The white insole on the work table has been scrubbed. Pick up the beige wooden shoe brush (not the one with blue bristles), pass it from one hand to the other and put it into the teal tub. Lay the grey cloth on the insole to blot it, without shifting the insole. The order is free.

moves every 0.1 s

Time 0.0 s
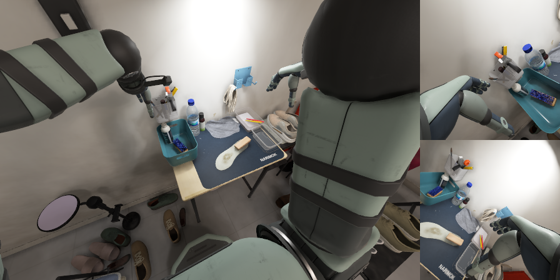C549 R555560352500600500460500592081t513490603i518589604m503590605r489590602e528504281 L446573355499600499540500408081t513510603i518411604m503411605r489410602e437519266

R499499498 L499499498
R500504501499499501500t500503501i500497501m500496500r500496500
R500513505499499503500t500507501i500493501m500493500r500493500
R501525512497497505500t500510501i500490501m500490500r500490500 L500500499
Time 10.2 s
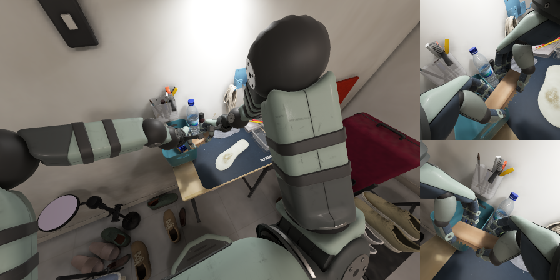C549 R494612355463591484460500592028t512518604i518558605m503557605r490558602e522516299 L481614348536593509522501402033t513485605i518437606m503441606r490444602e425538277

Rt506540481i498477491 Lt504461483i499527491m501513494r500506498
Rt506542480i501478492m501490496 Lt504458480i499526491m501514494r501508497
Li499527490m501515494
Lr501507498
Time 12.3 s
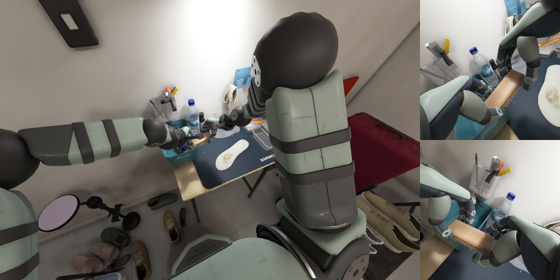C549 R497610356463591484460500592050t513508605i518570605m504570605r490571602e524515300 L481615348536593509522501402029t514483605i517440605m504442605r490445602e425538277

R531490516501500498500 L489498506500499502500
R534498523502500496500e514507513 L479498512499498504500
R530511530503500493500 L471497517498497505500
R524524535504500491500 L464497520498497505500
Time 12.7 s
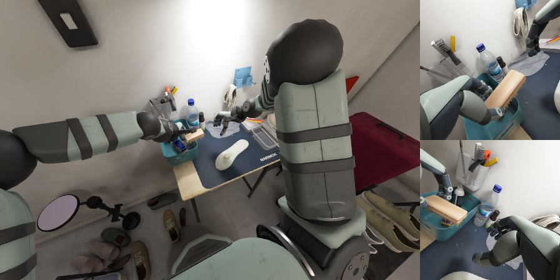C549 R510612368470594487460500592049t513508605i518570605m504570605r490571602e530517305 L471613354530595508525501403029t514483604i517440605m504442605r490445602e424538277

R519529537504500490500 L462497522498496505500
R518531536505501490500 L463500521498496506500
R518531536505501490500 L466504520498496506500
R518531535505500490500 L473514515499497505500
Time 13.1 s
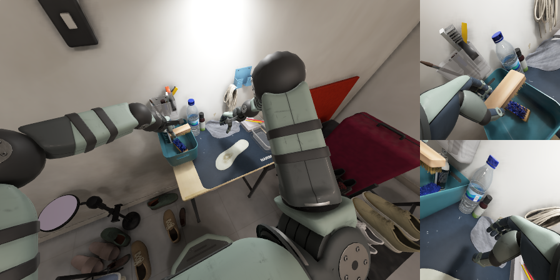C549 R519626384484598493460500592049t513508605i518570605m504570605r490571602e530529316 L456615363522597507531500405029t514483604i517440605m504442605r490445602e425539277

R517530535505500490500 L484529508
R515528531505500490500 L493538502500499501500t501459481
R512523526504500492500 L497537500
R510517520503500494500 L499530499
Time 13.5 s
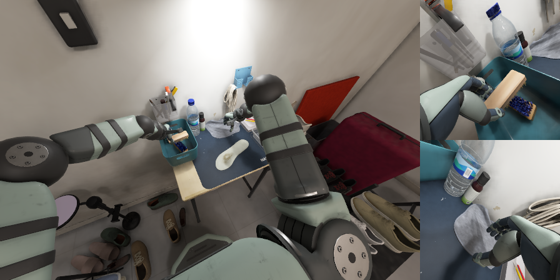C549 R526637397497600498460500592049t513508605i518570605m504570605r490571602e530543324 L453630365520598507531500405029t513483604i517441605m504442605r490445602e425548281

R508512514503500496500 L500522498
R505507508502500497500 L500514498
R501502502 L500505498500500500500
hold
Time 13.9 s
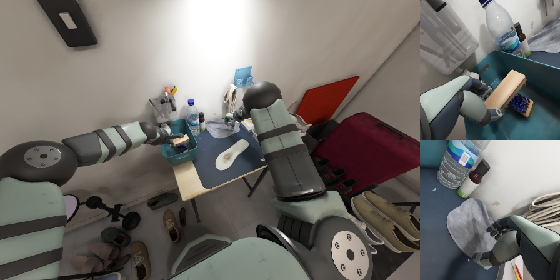C549 R528640400500600500460500592049t513508605i518570605m504570605r490571602e531548326 L453635364520598506531500405029t513483604i517441605m504442605r490445602e425552283

hold
hold
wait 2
L499502499
L499504499
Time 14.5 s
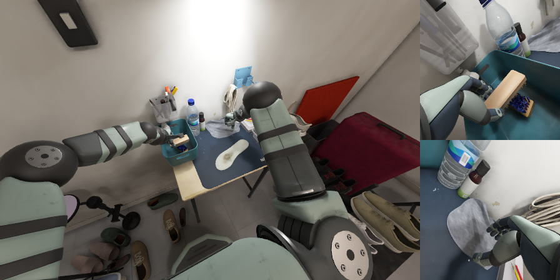C549 R528640400500600500460500592049t513508605i518570605m504570605r490571602e531548326 L453636365520598506531500405029t513483604i517441605m504442605r490445602e425552283

L500505498
L500504498
L500505498
L499505499
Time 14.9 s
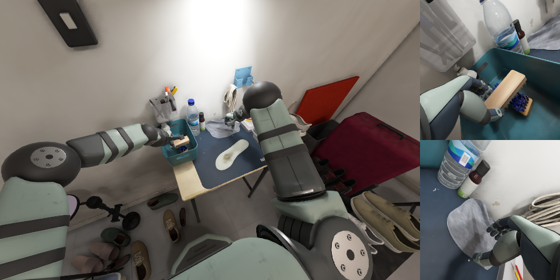C549 R528640400500600500460500592049t513508605i518570605m504570605r490571602e531548326 L453638364520598507531500405029t513483604i517441605m504442605r490445602e425554283

L499505499
L499505499
L500499499
L500498498r500508497
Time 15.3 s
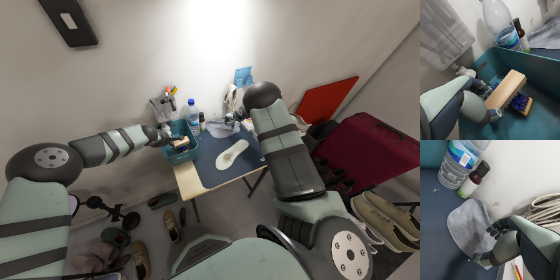C549 R528640401500600500460500592049t513508605i518570605m504570605r490571602e531548326 L453639365520598507531500405029t512483604i517441605m504442605r490444602e425555284

hold
hold
hold
hold
Rt500499500 Lt503459482i500525491m500514495
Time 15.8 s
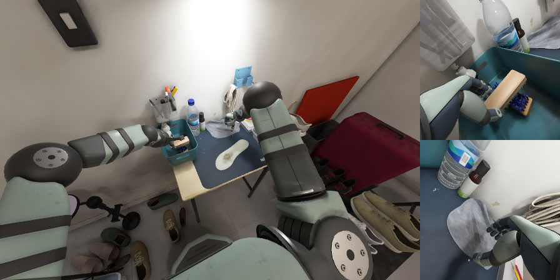C549 R528640400500600500460500592049t513508605i518570605m504570605r490571602e531548326 L453639365520598507531500405029t512483604i517441605m504442605r489445602e425554283

Rt500502500i500496500m500496500r500496500 Lt501479495i500512497m500507498r500503499
Rt500503500 Lt500501500i499500500m500501500r500501500
Li498499500m500499500r500499500
Rt500501500i500499500m499500500 Li499499500
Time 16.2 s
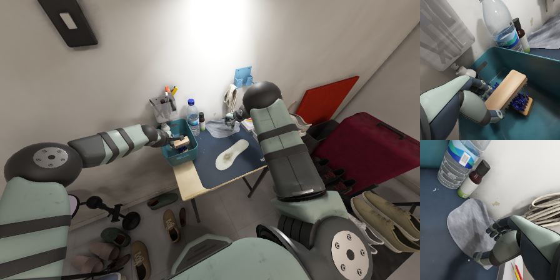C549 R528640400500600500460500592044t513510605i517567605m504567605r490567602e531548326 L453639365520598507531500405033t513486605i518440606m504442606r489444602e425554283

Rt500512498i500493499m500496499 Lt500499500i499499500m500499500r500498500
Rt500501500i500499500m500499500 Lt500500499i499498500m500498500r500498500
Rt500506499i500497500m500498500 Lt500504499i499495499m500494499r500495500
Rt500496500i500503500m500501500 Lt500506499i500491499m500491499r500490500
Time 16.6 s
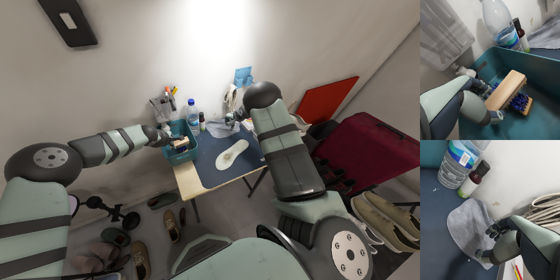C549 R528640400500600500460500592037t513515604i517564605m504565605r490567602e531548326 L453639365520598506531500405036t513486604i517437605m504439606r489441602e425554283

Rm500501500 Lt500506500i500491500m500492500r500489500
Lt500503500i501495500
Li501500500
Lt500499501
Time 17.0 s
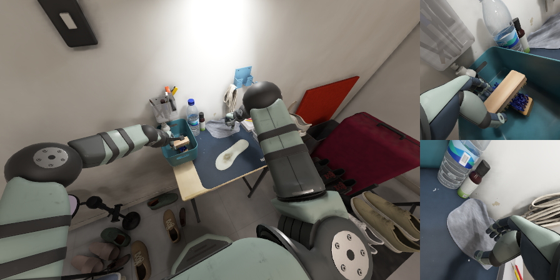C549 R528640400500600500460500592040t513513604i517566605m504566605r490567602e531548326 L453639365520598506531500405049t512492604i518430605m504431606r489431602e425554283

R499500501 L500493498
R497501504 L500484498
R495503507 L500471498
R494505510 L500459498
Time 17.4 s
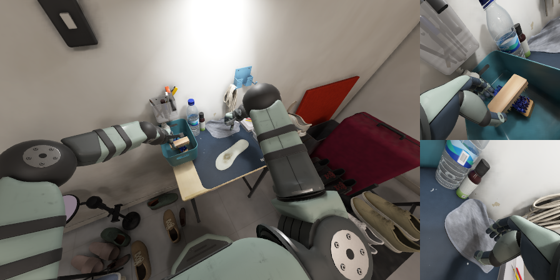C549 R527641403500600500460500592040t513513604i517566605m504566605r490567602e531550327 L453633364520598507531500405047t512491605i518431605m504431606r489431602e425550282

R494506511 L500453489
R494507510 L501453477
R494508509 L501458466
R494509509 L501467458
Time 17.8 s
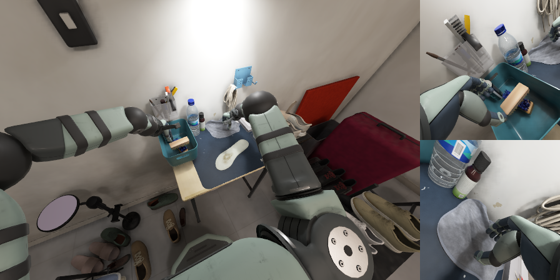C549 R525645407500600500460500592040t513513604i517566605m504566605r490567602e532556329 L453614356520598507532500405047t512491605i518431605m504431606r489430602e422536274

R495510508 L501476457
R497511505 L501481462
R498510502 L501485471500501500500
R499508500 L500489479e491494488
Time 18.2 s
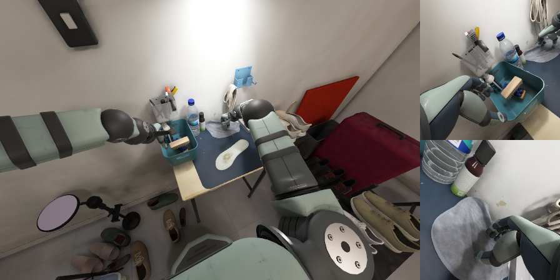C549 R523649411500600500460500592040t513513604i517566605m504566605r490567602e533563330 L454605341520598507531500405047t512491605i518431605m504431606r489430602e416526264

R499504499 L500494487
R499501499
L500499498
R500499499
hold
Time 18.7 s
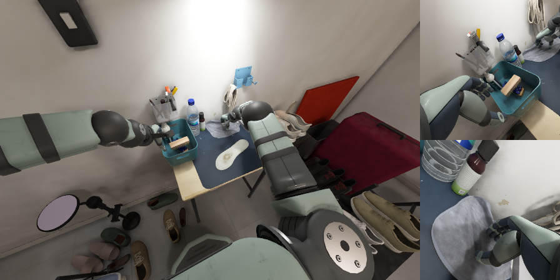C549 R523651411500600500460500592040t513513604i517566605m504566605r490567602e533564330 L454604338520598507531500405047t512491605i518431605m504431606r489430602e415525262

hold
R500500498
R500502498
R500504498
R500505499
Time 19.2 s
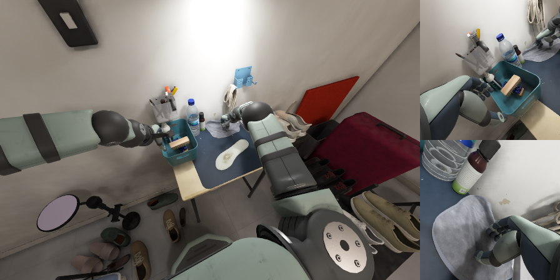C549 R523652411500600500460500592040t513513604i517566605m504566605r490567602e533565331 L454604338520598507531500405047t512491605i518431605m504431606r489430602e415525262

R500505499
R500504499
R500504498
R500505498
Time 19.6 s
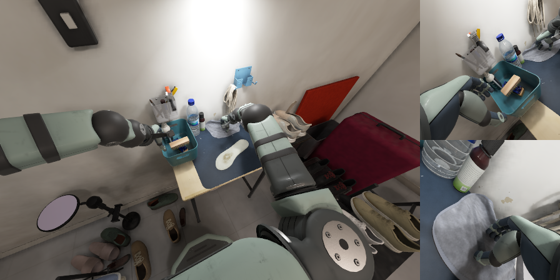C549 R523654411500600501460500592041t513512604i517565605m504566605r490567602e534567331 L454604338520598507531500405047t512491605i518431605m504431606r489430602e415525262

R500499499i500501501m500501501
Rt500500501
hold
hold
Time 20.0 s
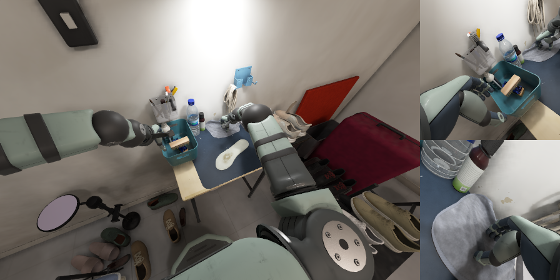C549 R523653411500600500460500592041t513512605i517565606m504566605r490567602e534567331 L454604338520598506531500405047t512491605i518431605m504431606r489430602e415525262

Rt499501500
R500500498i500501500
Rt499502499i500498499m500499500r500498500
R500501498t500505500i500494500m500495500r500495500
Rt500505500
R500502497t500505500i500495500m500495500r500495500
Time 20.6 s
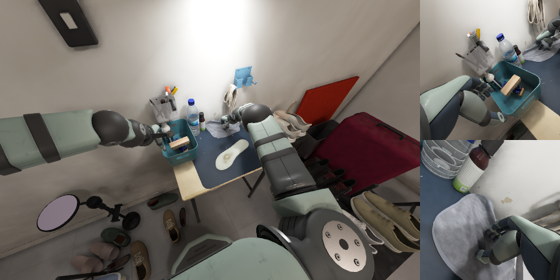C549 R523653411500600501460500592034t513515605i517562606m504563605r490563602e534567331 L454604338520598507531500405047t512491605i518431605m504431606r489430602e415525262

Rt500505500i500493500m500495500r500495500
Rt500505500m500495500r500495500
R500503498t500505500i500493500m500495500r500495500
Rt500506500i500492500m500495500r500495500
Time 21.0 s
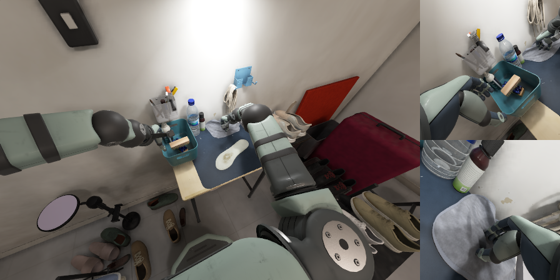C549 R523653412500600501460499592027t512518605i517558606m504558605r490557602e534567331 L454604338520598507531500405047t512491605i518431605m504431606r489430602e415525262

Rt500507499i500492499m500495500r500495500
Ri500494499m500495500r500495500
Rt500506500i500497499m500495500r500495500
R501503497i500498499m500494500r500495500
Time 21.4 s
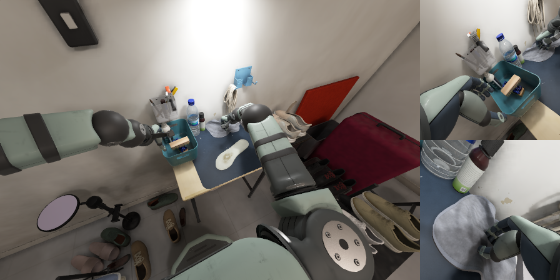C549 R523653412500600501460499592017t512524605i517555606m504553606r490551602e534567331 L454604338520598507531500405047t512491605i518431605m504431606r489430602e415525262

Rt500504500m500494500r500495500
Rt500507499m500494499r500495500
Rt500507500m500494500r500495500
Rm500494500r500495500
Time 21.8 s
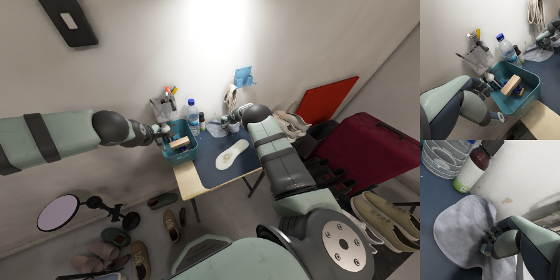C549 R523653412500600501460499592010t512528605i517553605m504548606r490545603e534567331 L454604338520598507531500405047t512491605i518431605m504431606r489430602e415525262

Rt501506500m500496500r500494500
Rt501508499m500500499r500494500
Rt501509499
Rm500499499r500499499
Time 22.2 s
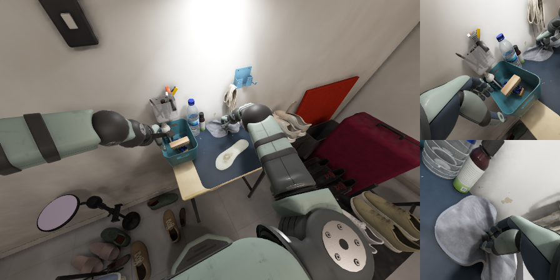C549 R523653411500600500460500592006t512532606i517553605m504547605r490539603e534567331 L454604338520598507531500405047t512491605i518431605m504431606r489430602e415525262

Rt502519493i500491498m500493498r500503499
Rt504533482i499482493m500488495
Rt507541471i499476489m501485493r500502500
Rt507539472
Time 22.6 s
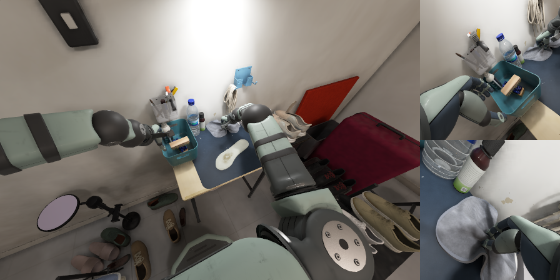C549 R523654411500600500460500592000t512537604i517549604m502545605r490542602e534567331 L454604338520598507531500405047t512491605i518431605m504431606r489430602e415525262

Rt507538473
hold
hold
R502494496m503486493
R503484494
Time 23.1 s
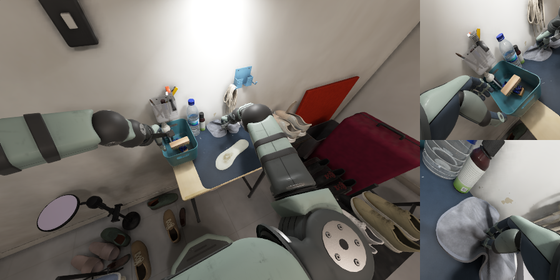C549 R523653411500600500460500592000t512538604i517549605m502545605r490542602e534566331 L454604338520598507531500405047t512491605i518431605m504431606r489430602e415525262

R503472492
R502465488500499500500r500499500
R500464482500497500500
R497469476500494500500
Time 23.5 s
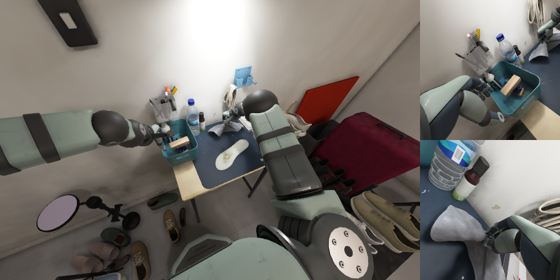C549 R524640406500600500458500591000t513538604i517549605m501544605r490541602e532552328 L454604338520598507531500405047t512491605i518431605m504431606r489430602e415525262

R493479470500491500500
R491489465500489500500
R489496462500487500500
R489500462499486500500
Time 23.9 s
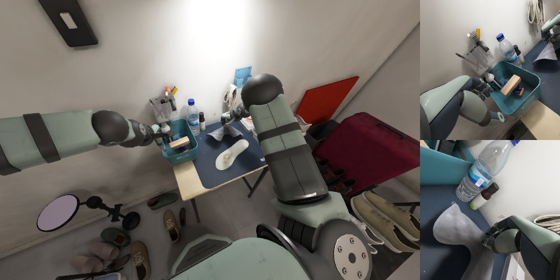C549 R521635392500600501445499583000t513538604i517549605m501544605r490541602e528541323 L454604338520598507531500405047t512491605i518431605m504431606r489430602e415525262

R489501465499487500500
R490501469500489500500
R492501475500492500500
R494501482499494500500
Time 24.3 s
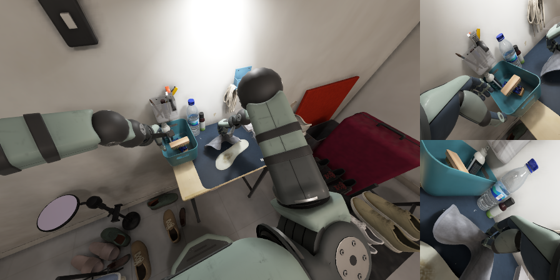C549 R516636379500600500432500573000t513538604i517549605m502544605r490541602e525537320 L454604338520598507531500405047t512491605i518431605m504431606r489430602e415525262

R497500491
R499499497500499500500
R500499499
hold
